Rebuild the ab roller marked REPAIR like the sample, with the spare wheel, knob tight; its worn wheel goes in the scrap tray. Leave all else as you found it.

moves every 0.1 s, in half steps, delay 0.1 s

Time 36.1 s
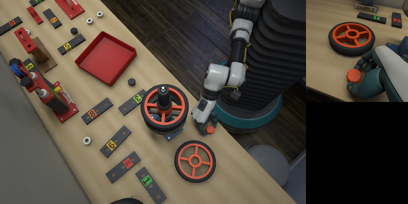C568 R535706299533586460422500437018t517524624i517569625m506545563r490543556l478542551e574667406

Rt500493500i500507500m500499503r500499502l500499501
Rt499493500i499508500m500500506r500496504l501498505
Rt498496500i498504500m500500506r500499505l500499504
Rm500500506r500499503l501498504
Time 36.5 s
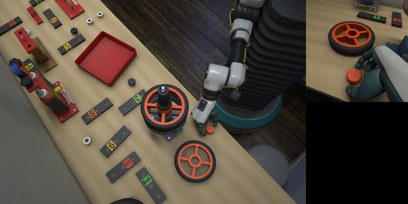C568 R535706299533586460422501437028t517517624i517577625m506544567r490541558l478540553e574667406

R502486499i499499500m500499505r500501505l500499504
R502466499m500499504l501499504
R507450496498498501500m500500503l500501503
R518442488498492501500r500500502l500500502
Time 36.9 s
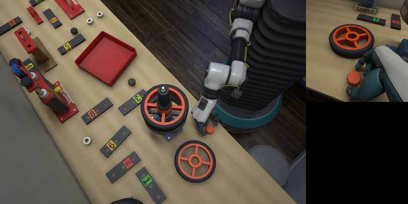C568 R535700298533586460423500437028t515517624i515576625m506543573r490541564l479539559e574667406

R528442480500486500500l500500501
R535442476500482500500r500499501
R538442474500480500500r500499501
R540440473500480500500
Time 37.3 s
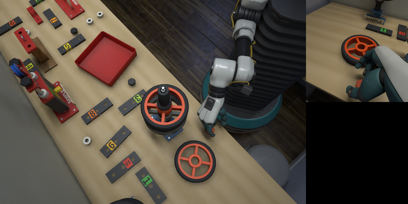C568 R541690294536586463429500429028t515517624i515576625m506544574r490541565l478539560e575667402

R541434471500478500500
R543426470500478500500
R536416466500480500500
R526408465500486500500
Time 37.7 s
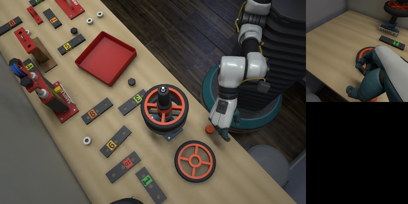C568 R550673287542586470442500418028t515517624i515576625m506544574r490540566l478539560e577664388

R505402468500496500500
R484398470500506500500
R464402476500516500500
R449408482500524500500
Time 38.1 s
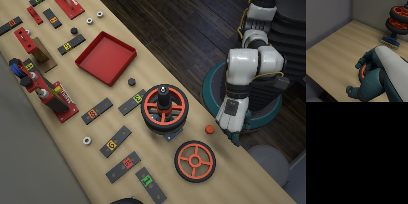C568 R547653281541586469440500420028t515517624i515576625m506544574r490540566l478539560e573657375

R440416487500528500500
R434420488500532500500
R431426490500534500500
R425426493500536500500
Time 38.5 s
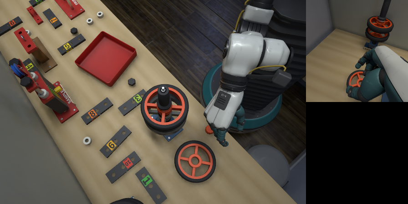C568 R533637278533586460423500436028t515517624i515576625m506544574r490540566l478539560e564650365

R422428499501538502500
R421430505501538502500
R418430513500536500500
R416432521498532501500
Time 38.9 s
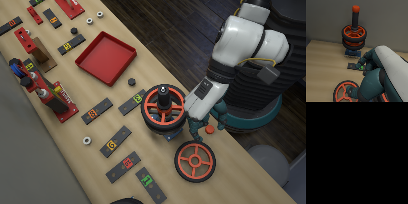C568 R517624277523586454410500456028t515517624i515576625m506544574r490540566l478539560e558642360

R419440540499526503500
R427454558501520502500
R441470571500510500500
R458490578500500500500
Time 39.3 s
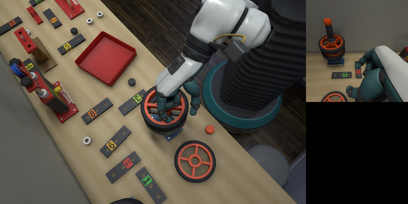C568 R500613287514586451404500472028t515517624i515576625m506544574r490540566l478539560e544635360

R471508575500496500500
R480522563500494500500
R486536549500494500500
R491548537
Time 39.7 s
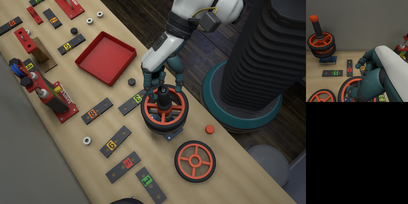C568 R493618303516586451405500469028t515517624i515576625m506544574r490540566l478539560e526637386

R494556526500498500500
R499558514
R501550506
R501536502
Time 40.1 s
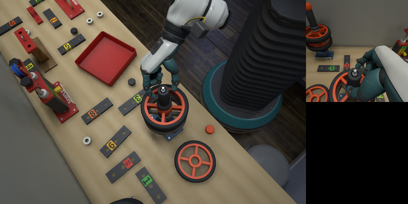C568 R492629306516586451405500468028t515517624i515576625m506544574r490540566l478539560e523639398

R500520500
R503508501
hold
hold
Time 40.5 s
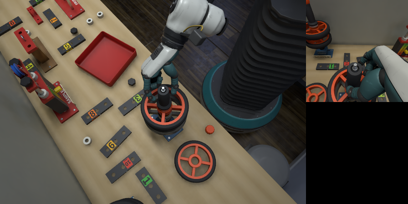C568 R491634306516586451405500468028t515517624i515576625m506544574r490540566l478539560e523640402

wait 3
R502494499
hold
hold
R504496500
hold
Rt500505500i500495500
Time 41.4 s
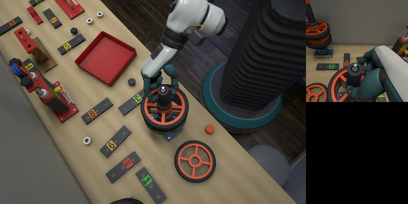C568 R491633306516586451405500468028t515517624i515576625m506544574r490540566l478539560e524640401

hold
Rt500505500
Rt500504500i500495500
Rt500504500
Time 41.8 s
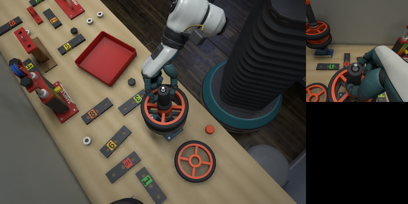C568 R491633306516586451405500468021t515521624i515572625m506544574r490540566l478539560e524640401

Rt500504500i500495500
Rt500501500i500499500
Rt500508498i501491498m500500499r500500499l501500499
Rt501516496i502484495m500500497r500500497l501500497
Rt502521494i503479493
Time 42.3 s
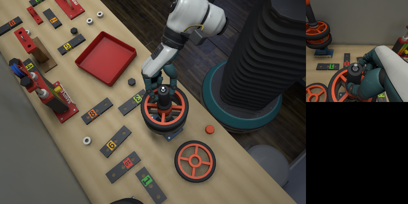C568 R491633306516586451405500468017t515524624i515568625m507544574r490540565l479539559e524640401

Rm500500497r500500497
Rt502521494i503480494m500500497r500500497l501500497
R503494501m500500497
R503482501m500500497r500500497
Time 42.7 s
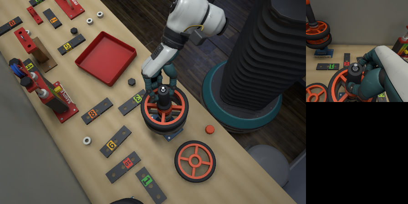C568 R491633306516586451405500468015t515525624i516567625m507544570r490540561l479539556e524641401

R505468502m500500497r500500497l500500498
R505452502
R503440501500498500500m500500497r500501498l500501498
R503422501
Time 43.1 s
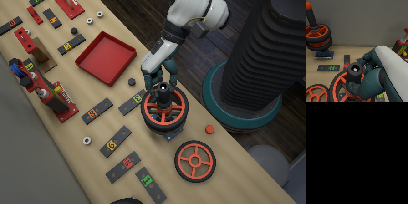C568 R492626306516586451405500468015t515526624i516568625m507544566r491540558l479539553e522639399

R503410501t503520494i502479493m500500497r499501498
R504406500
R504414500m500501498r499501499l500501499
R503432501
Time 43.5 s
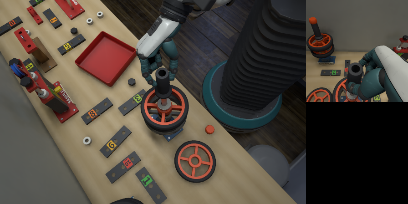C568 R492608306517586451405500468015t515526624i515568625m507544563r490541557l479540552e520632389

R503454501
R503474501t503520495r500502499l500501499
hold
hold
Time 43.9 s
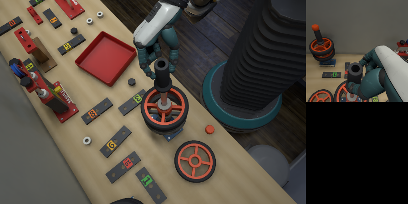C568 R492601306517586451405500468015t515525624i515568625m507545562r490542556l478541551e520627381

hold
R522492490500498500500
R540490478500494500500
R557498466501490502500
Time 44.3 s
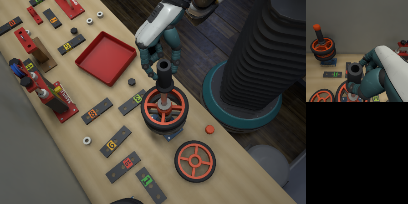C568 R494600305518586451406500466015t515525624i515568625m507545562r490543556l478542551e522627379

R565514460501484502500
R569538455500478500500
R569562455500472500500
R565578457500470500500
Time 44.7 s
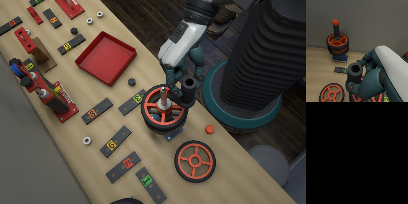C568 R508606296523586455411500454015t515525624i515568625m507545562r490543556l478542551e533632368

R561582457498470501500
R559584458498470501500
R560586460500470500500
R559586463499472498500
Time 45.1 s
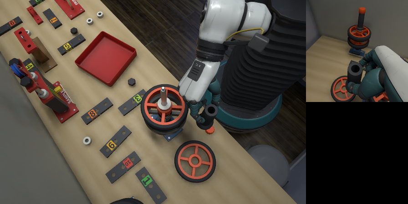C568 R520625287533586461424500436015t515525624i515568625m507545562r490543556l478542551e544643370

R559588463499472498500
R558586464500472500500
R559588463500470500500
R558588464498472501500
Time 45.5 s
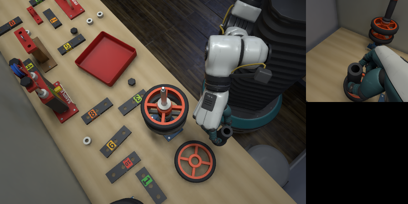C568 R534647278542586470441500419015t515525624i515568625m507545562r490543556l478542551e558652372

R559588466498472501500
R560588467500472500500
R559588466500472500500
R557588466500474500500
